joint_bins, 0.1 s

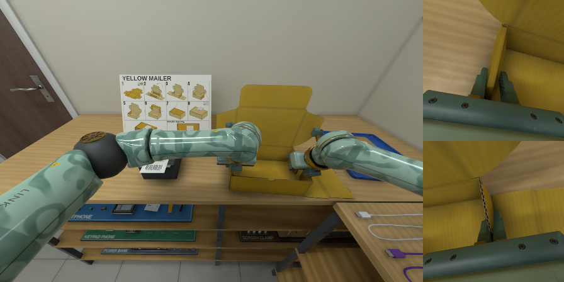R joints 83 64 -74 118 80 -87 83, 566 -303 18, 53 -1 -85, -3 -100 0, 2. L joints 99 1 -89 88 89 -105 117, 562 -76 37, 50 -3 -87, -7 -100 0, 24. Torso joints 214. Base. Head 0 37. Camera 206 0 411, 80 0 -60, 0 -100 0

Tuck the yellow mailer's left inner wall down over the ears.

128 128 128 128 128 128 128 1 128 128 129 127 130 128 127 31 128 128 128 128 128 128
